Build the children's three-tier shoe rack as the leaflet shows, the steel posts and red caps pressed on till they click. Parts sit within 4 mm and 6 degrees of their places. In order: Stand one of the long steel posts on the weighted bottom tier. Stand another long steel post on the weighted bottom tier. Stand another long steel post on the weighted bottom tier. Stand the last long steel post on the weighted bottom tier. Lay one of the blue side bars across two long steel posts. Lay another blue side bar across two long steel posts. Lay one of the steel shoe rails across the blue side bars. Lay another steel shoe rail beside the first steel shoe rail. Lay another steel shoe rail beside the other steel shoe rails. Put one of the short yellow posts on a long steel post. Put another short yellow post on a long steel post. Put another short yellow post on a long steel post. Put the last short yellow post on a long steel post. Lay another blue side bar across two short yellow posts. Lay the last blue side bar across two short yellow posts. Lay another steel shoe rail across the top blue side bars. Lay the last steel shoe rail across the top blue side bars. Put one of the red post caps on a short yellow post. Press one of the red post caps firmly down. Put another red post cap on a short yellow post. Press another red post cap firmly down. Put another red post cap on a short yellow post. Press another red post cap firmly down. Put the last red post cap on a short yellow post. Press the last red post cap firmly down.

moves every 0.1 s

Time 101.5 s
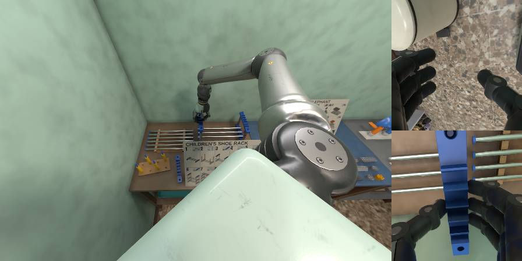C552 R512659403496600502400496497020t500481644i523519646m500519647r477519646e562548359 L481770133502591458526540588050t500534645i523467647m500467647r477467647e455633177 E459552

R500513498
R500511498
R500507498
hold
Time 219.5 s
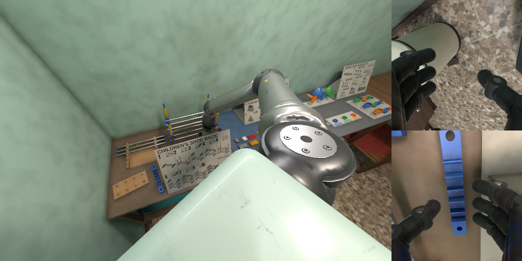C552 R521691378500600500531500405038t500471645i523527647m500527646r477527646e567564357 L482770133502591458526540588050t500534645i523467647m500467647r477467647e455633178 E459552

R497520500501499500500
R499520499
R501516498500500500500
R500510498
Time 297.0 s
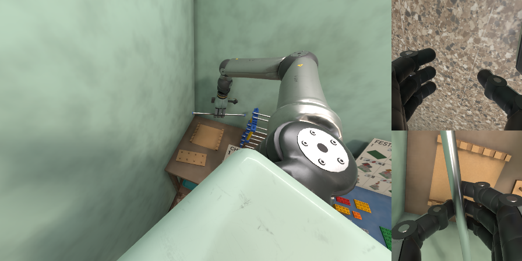C552 R540650405499600500496500400000t500493642i523509645m500509645r477508645e583547352 L481770133502591458526540588050t500534645i523467647m500467647r477467647e456633177 E459552

R499449489i500498500
R499452490
R499460492t500504499i500498500m500497500r500498500e504486496
R499468493e501479497
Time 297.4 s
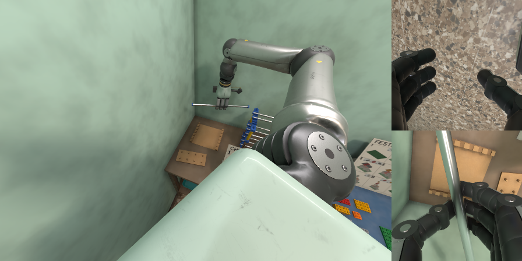C552 R540629401499600500496500400000t500494642i523507645m500509645r477507645e588542349 L481770133502591458526540588050t500534645i523467647m500467647r477467647e455633177 E459552

R498474494m500496499e499479498
R499480495t500503499e499483498
R501488497t500501500i500499500m500497499e500488498
R501494498t500499501i500500501m500498500r500500501
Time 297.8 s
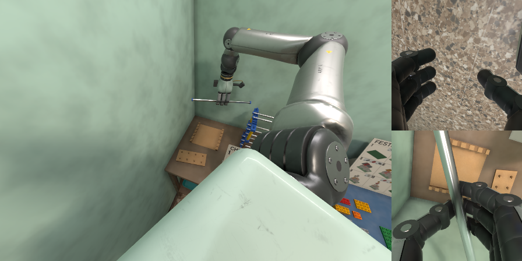C552 R540619399499600500496500400000t500494642i523506645m500509646r477506645e588535347 L481770133502591458526540588050t500534645i523467647m500467647r477467647e455633177 E459552

Rt500498501i500501501m500499500r500501501
hold
Rt500498501i500501500r500502501
Rt500498501i500497498m500503500r500498498
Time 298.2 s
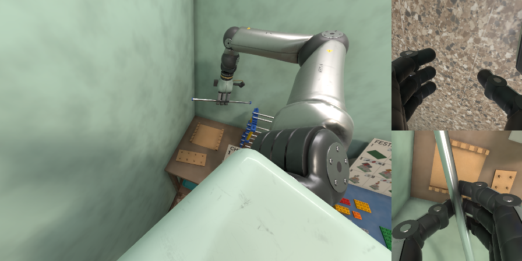C552 R540619399500600499496499400000t500493643i523507646m500509646r477506646e588534347 L481770133502591458526540588050t500534645i523467647m500467647r477467647e455633177 E459552

Rt500498501i500497498r500498498
Rt500498501
Rt500498502i500498499
Ri500497498
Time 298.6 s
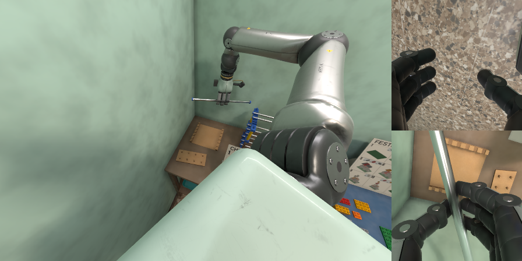C552 R540619399500600499496499400004t500490645i523505645m500511647r477505644e588534347 L481770133502591458526540588050t500534645i523467647m500467647r477467647e455633177 E459552

Ri500496498
Ri500496498
Rt500502499
Rt500504498i500498500
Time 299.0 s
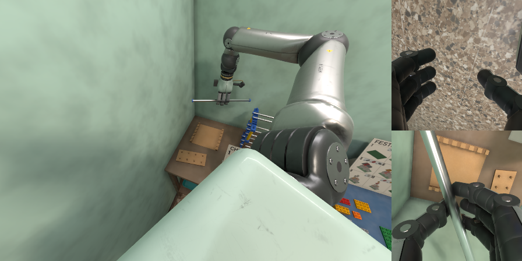C552 R540619399500600499496499400006t500488646i523502643m500512647r477505644e588534347 L481770133502591458526540588050t500534645i523467647m500467647r477467647e455633177 E459552

Rt500506497i500500501r500499500
Rt500506497i500502502
Rt500505497i500503502r500498500
Rt500502498i500504501r500497500
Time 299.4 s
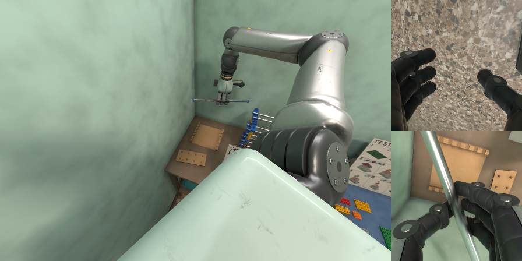C552 R540619399500600499496499400001t500493644i523504645m500512647r477504644e588534347 L481770133502591458526540588050t500534645i523467647m500467647r477467647e455633177 E459552

R499499498501500499500t500499500i500503500r500499500
R499499499502500499500t500495502i500500499
R500499499503501499500t500495502i500497498r500501500
R500499499505502498500t500497502
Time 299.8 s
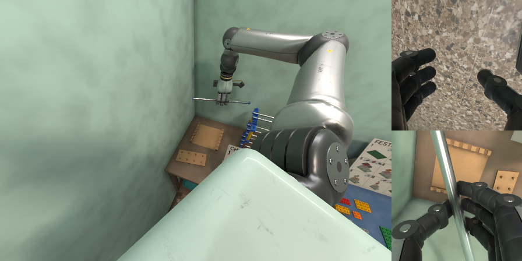C552 R540619399501600502495502400003t500491644i523506645m500512647r477503644e589534347 L482770133502591458526540588050t500534645i523467647m500467647r477467647e456633177 E459552

R499499499507502497500t500499501i500498499
R499499500508502496500
R499499500509503496500t500501500
R498500500509503497500
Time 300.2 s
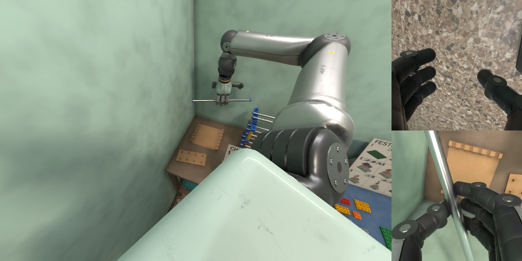C552 R540619400507599513492514401005t500490645i523505644m500512647r477504645e590535347 L481770133502591458526540588050t500534645i523467647m500467647r477467647e455633177 E459552

R499500499508503497500
R500500499507503497500i500499500
R500499499506502497500t500501499i500498500
R499499499504501498500t500502499
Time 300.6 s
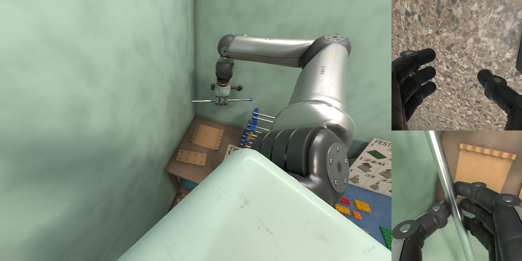C552 R540620401512596523489525404004t500490645i523505644m500512647r477504645e590536346 L481770133502591458526540588050t500534645i523467647m500467647r477467647e455633177 E459552

Ri500497500
hold
Ri500498499r500500499
Ri500500499
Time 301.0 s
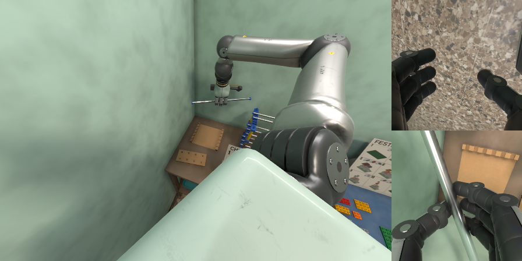C552 R539620401513596525489526404004t500491645i523503645m500512647r477504645e590536347 L481770133502591458526540588050t500534645i523467647m500467647r477467647e455633177 E459552

Rt500501500i500502500
Ri500503500 B500500497
Rt500499501i500503500 B500500487
B500500472
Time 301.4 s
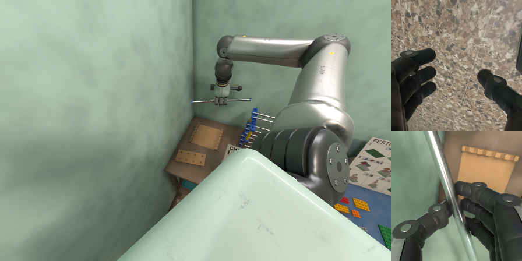C552 R539620401513596525489526404003t500491645i523506645m500512647r477505644e591536346 L482770133502591458526540588050t500534645i523467647m500467647r477467647e455633178 E459552

Rt500499500i500499499 B500500458
B500500447
Ri500496499 B500500438
Ri500497500 B500500432
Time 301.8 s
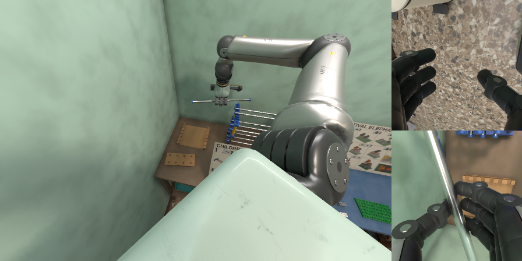C552 R540620401513596525489526404004t500490645i523506644m500512647r477505644e593536344 L482770133502591458526540588050t500534645i523467647m500467647r477467647e455633179 E459552

Ri500497500 B500500428
Rt500501500i500497500 B500500428
B500500432
Rt500502499 B500500440
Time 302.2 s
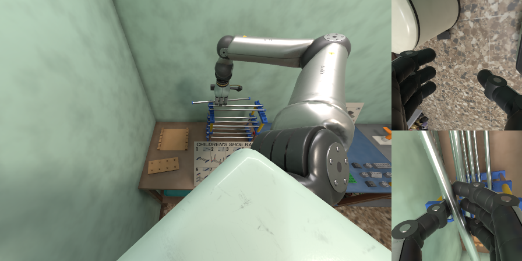C552 R539620401512596525489526404005t500490645i523504645m500512647r477505644e590536346 L481770133502591458526540588050t500534645i523467647m500467647r477467647e455633177 E459552

Rt500503499i500498499r500499501 B500500448
Ri500501499 B500500461
Rt500503499i500503500r500498501 B500500474
Ri500503500r500498500 B500500489
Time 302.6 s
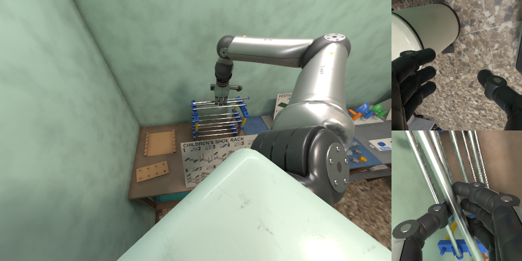C552 R539620401512596525489526404003t500491645i523505644m500512647r477504645e590536347 L481770133502591458526540588050t500534645i523467647m500467647r477467647e455633177 E459552

hold
hold
R500501498 B500500500
R500505497501501499500
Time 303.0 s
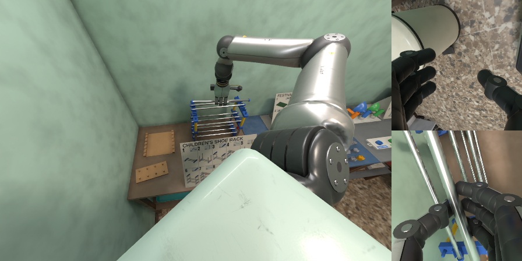C552 R539620401512596525489526404002t500492644i523507645m500512647r477503645e590536347 L482770133502591458526540588050t500534645i523467647m500467647r477467647e456633177 E459552

R500509497503502498500
R499512496504502497500
R498514496504502496500
R497515496505503496500
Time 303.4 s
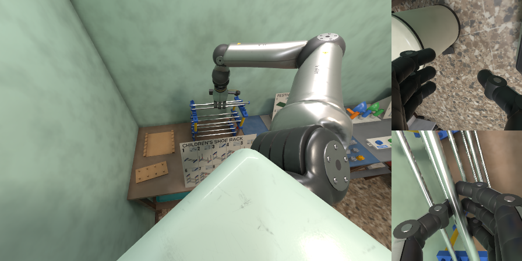C552 R539626400518594529488531406002t500492644i523507645m500512647r477503645e587536348 L481770133502591458526540588050t500534645i523467647m500467647r477467647e455633177 E459552

R498514496504502497500
R498514496503501498500
R499511496
R500507497e498506502
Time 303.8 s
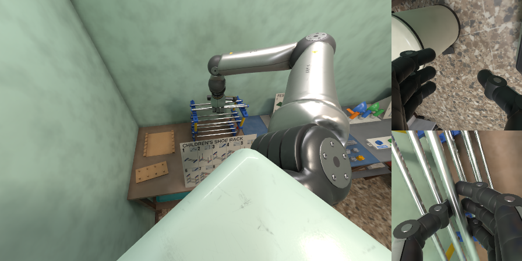C552 R539632400522592533487536408002t500492644i523507645m500512647r477503645e584536350 L482770133502591458526540588050t500534645i523467647m500467647r477467647e456633177 E459552

R500502498500500500500e499504501
Re500501500
hold
hold
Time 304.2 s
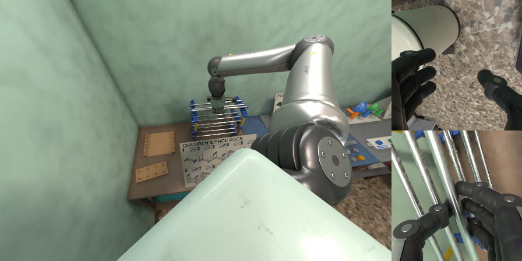C552 R539633399522592533487536408002t500492644i523507645m500512647r477503645e584537351 L482770133502591458526540588050t500534645i523467647m500467647r477467647e455633177 E459552

R500500499
R500501499500499499500
R501502499
R501503499500499499500
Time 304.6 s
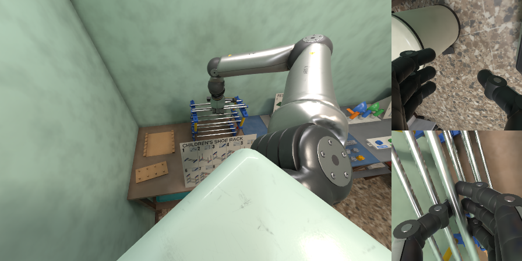C552 R539634400522592533488536407002t500492644i523507645m500512647r477503645e583537351 L482770133502591458526540588050t500534645i523467647m500467647r477467647e455633177 E459552

R500505499
R500506498
R500506498
R500506499e500506501
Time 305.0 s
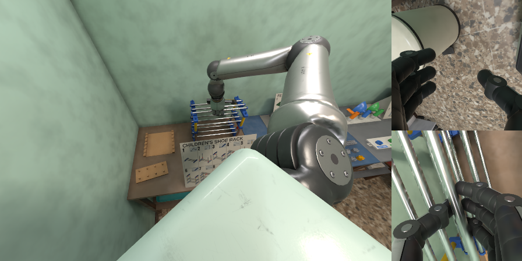C552 R539637400522592533489536407002t500492644i523507645m500512647r477503645e582538351 L482770133502591458526540588050t500534645i523467647m500467647r477467647e455633177 E459552

R500505499e502509500
R500503498
hold
R499499498t500497501i500497499r500501499
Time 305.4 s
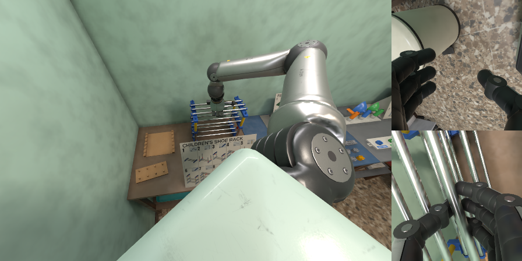C552 R539639400523592533489536407002t500493644i523507645m500512647r477503645e582541351 L481770133502591458526540588050t500534645i523467647m500467647r477467647e455633177 E459552

Rt500498501
hold
hold
Ri500498500
Ri500497500
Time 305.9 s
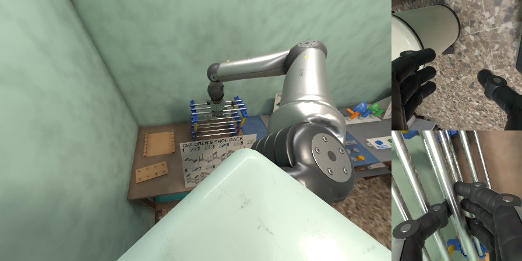C552 R539639400522592533489536407004t500491645i523505644m500512647r477504644e582541352 L482770133502591458526540588050t500534645i523467647m500467647r477467647e455633177 E459552

R501498498i500497500
Ri500497499
hold
Ri500499499
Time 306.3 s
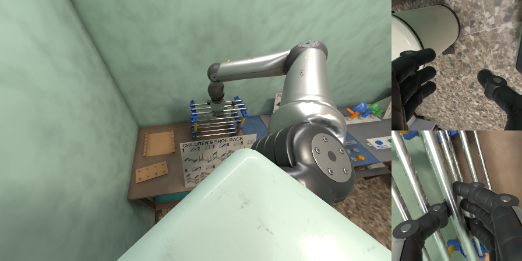C552 R539639400522592533489536407004t500491645i523503645m500512647r477504644e583541351 L482770133502591458526540588050t500534645i523467647m500467647r477467647e455633177 E459552

Ri500501499
Rt500496500i500510503r500508503
Rt500492500i500515503m500504500r500511503
Rt500489500i500518502m500507500r500513502
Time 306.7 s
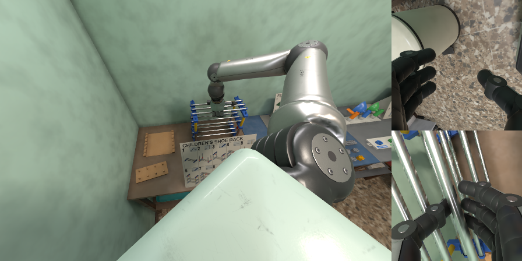C552 R539639400522592533489536407007t500488645i523511646m500512647r477510646e583541351 L482770133502591458526540588050t500534645i523467647m500467647r477467647e455633177 E459552

Ri500510500m500507500r500510500
Ri500504500r500506500
hold
Ri500499500
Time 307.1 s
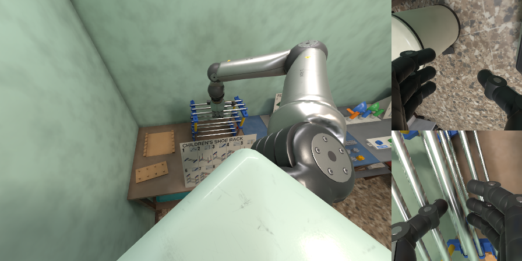C552 R539639400522592533489536407022t500480645i523520647m500519647r477519647e583541351 L482770133502591458526540588050t500534645i523467647m500467647r477467647e455633177 E459552

hold
R498495496
R496489492
R494482489
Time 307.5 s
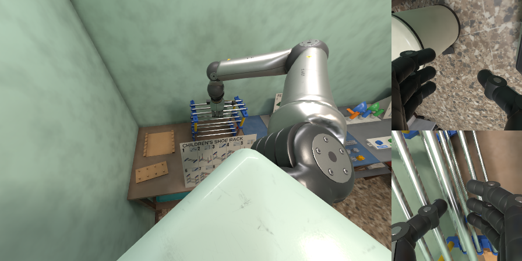C552 R538636398522592533489536407022t500479645i523520647m500519647r477519647e583540351 L481770133502591458526540588050t500534645i523467647m500467647r477467647e455633177 E459552

R493476488
R487474490
R478474494500500501500e485484505
R464478496500500502500e473479509
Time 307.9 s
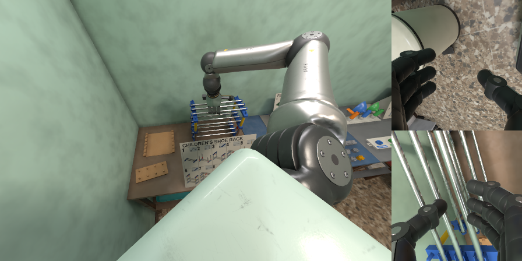C552 R530625395521592533488536407022t500479645i523520647m500519647r477519647e580536352 L481770133502591458526540588050t500534645i523467647m500467647r477467647e455633178 E459552

R451486496499500503500e459482513
R443495495499500503500e452487514
R441502495499499504500e451492512
R442506495498499505500e453496509
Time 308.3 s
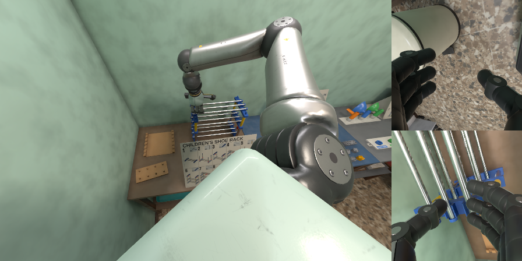C552 R506624394516593532487534407022t500479645i523520647m500519647r477519647e562530357 L482770133502591458526540588050t500534645i523467647m500467647r477467647e456633177 E459552

R443506495498500506500e455498506
R443507494499499506500
R442507494499499506500
R443510495499499505500
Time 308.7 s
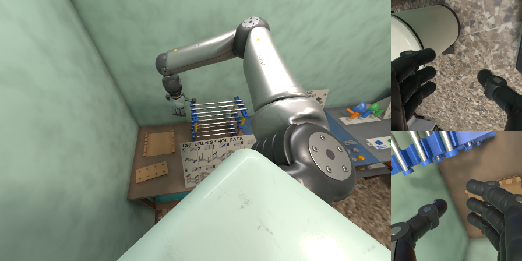C552 R480628392508595530485531406022t500479645i523520647m500519647r477519647e542530360 L482770133502591458526540588050t500534645i523467647m500467647r477467647e456633177 E459552

R443514495499499505500
R447521495499500505500
R452528496499500505500
R460538496499499505500
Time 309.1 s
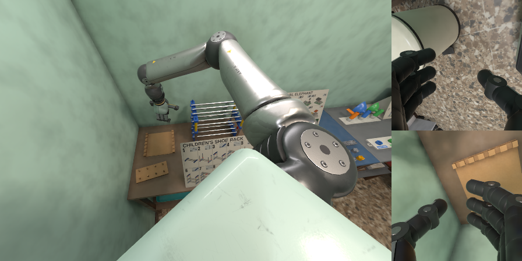C552 R457639391502596528483528405022t500479645i523520647m500519647r477519647e522537358 L482770133502591458526540588050t500534645i523467647m500467647r477467647e456633177 E459552

R471546497500499504500e471528494
R483553498500500503500e477532494
R493556499e485536494
R500558500500500502500e489537494 Le498500500
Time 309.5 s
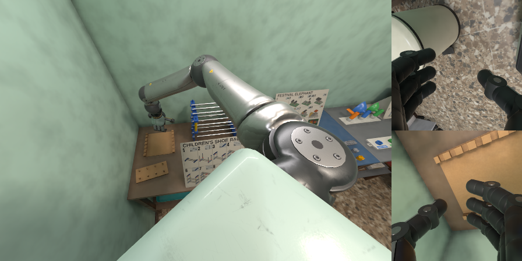C552 R450663390499596527483527405022t500479645i523520647m500519647r477519647e511551355 L482769133502591458526540588050t500534645i523467647m500467647r477467647e456633177 E459552

R502554500
R503548500501499502500
R502542500
R502532500e497530491
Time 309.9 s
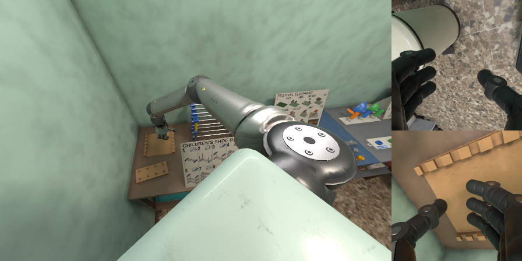C552 R450684391497596527483527405022t500479645i523520647m500519647r477519647e507566351 L482770133502591458526540588050t500534645i523467647m500467647r477467647e456633177 E459552

R502523499 Le499500500
R502513499
hold
hold
R501499500
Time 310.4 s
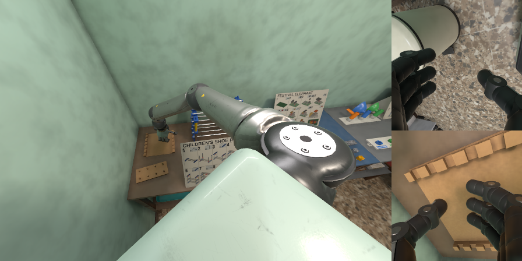C552 R450689391497596528483527405022t500479645i523520647m500519647r477519647e507572350 L482770133502591458526540588050t500534645i523467647m500467647r477467647e456633177 E459552

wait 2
R501499499
R501500499
R501504501
R501510502
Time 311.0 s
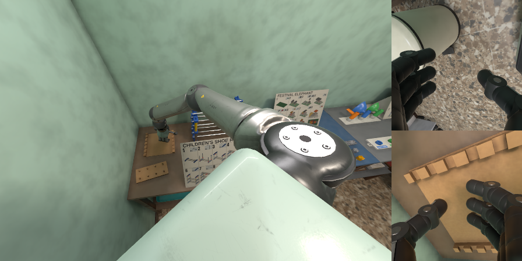C552 R450690391497596528483527405022t500479645i523520647m500519647r477519647e506573349 L482770133502591458526540588050t500534645i523467647m500467647r477467647e456633177 E459552

R502515503
R502516504
R503515504
R505511503
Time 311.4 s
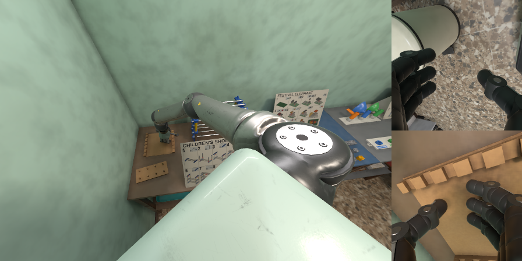C552 R451697393497596528483527405022t500479645i523520647m500519647r477519647e504579345 L482770133502591458526540588050t500534645i523467647m500467647r477467647e456633177 E459552

R509506502
R512501502
R514499502
R516499502
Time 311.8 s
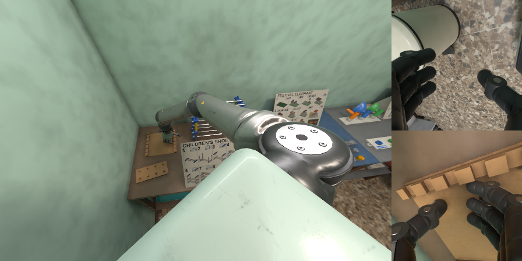C552 R456698394497596528483527405022t500479645i523520647m500519647r477519647e507580347 L482770133502591458526540588050t500534645i523467647m500467647r477467647e456633177 E459552

R517499503
R517499503
R514499501
R511498500
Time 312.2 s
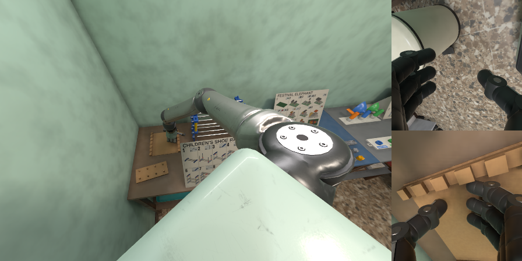C552 R463698395497596528483527405022t500479645i523520647m500519647r477519647e513578351 L482770133502591458526540588050t500534645i523467647m500467647r477467647e456633177 E459552

R505495500
R498490499
R495481498
R496474499
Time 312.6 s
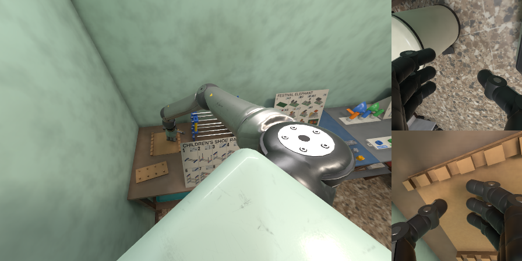C552 R462693395497596528483527405022t500479645i523520647m500519647r477519647e516575352 L482770133502591458526540588050t500534645i523467647m500467647r477467647e456633177 E459552

R498481499
hold
hold
hold
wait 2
